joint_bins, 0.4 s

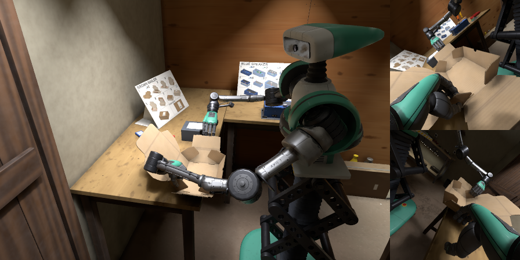R joints 24 54 -22 88 106 -83 -84, 428 -267 871, 0 24 -97, -1 97 24, 57, tips 15 11 124, 21 83 125, 4 83 125, -12 84 122, -27 85 109. L joints 53 28 -42 63 92 -89 -80, 516 135 868, -9 -12 -99, 17 98 -14, 10, tips 15 -33 124, 21 -58 126, 4 -58 125, -12 -59 122, -28 -60 109. Torso joints 292. Base. Camera 262 979 1572, 18 -87 -46, -98 -20 -1

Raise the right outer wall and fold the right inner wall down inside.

128 128 128 128 128 128 128 151 128 128 128 128 128 128 128 128 128 128 128 128 128 128 128 108 147 131 177 115 155 146 0 128 124 128 128 132 128 128 132 128 128 132 128 128 132 128 128 128 128 128
